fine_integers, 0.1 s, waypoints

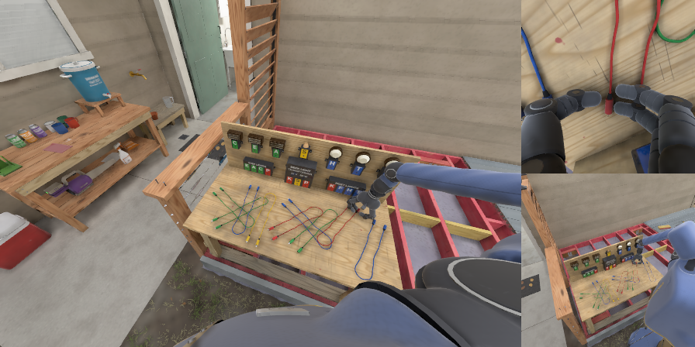R 550 -698 12, 6 4 -100, 88 46 7, 20, tips 0 -22 159, 15 20 160, -15 20 160. Camera 133 -29 914, 68 -14 -72, -21 -98 -1
54961,-69845,1163,16046,26558,994,1970,0,-2191,15852,1517,2029,15951,-1517,2030,15951

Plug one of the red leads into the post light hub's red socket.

55004,-69849,175,16046,26540,1000,2006,0,-2218,15829,1517,2070,15948,-1517,2071,15948
